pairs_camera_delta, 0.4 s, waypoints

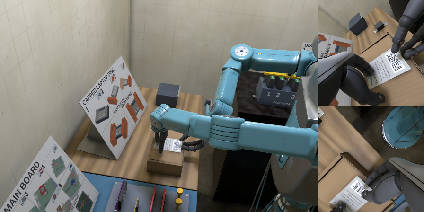R 106 150 1234, -89 30 33, 43 77 47, 17, tips 15 31 125, 21 63 125, 4 64 126. L 5 161 1218, -6 89 46, 8 46 -88, 57, tips 15 -11 125, 21 -82 125, 4 -83 125. Base. Camera 939, 7 -80 -59

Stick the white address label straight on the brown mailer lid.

R: position x=+10 y=+0 z=-2 grip=+23 thumb thumb_x=+0 thumb_y=-14 thumb_z=+0 index index_x=+0 index_y=+14 index_z=+0 middle middle_x=+0 middle_y=+13 middle_z=+0 | L: position x=+0 y=+6 z=+1 rotation rx=-0.9 ry=+0.2 rz=-0.4 grip=+2 thumb thumb_x=+0 thumb_y=+0 thumb_z=+0 index index_x=+0 index_y=+0 index_z=+0 middle middle_x=+0 middle_y=-3 middle_z=+2 | base forward=+0 left=+0 turn_left=+0.0
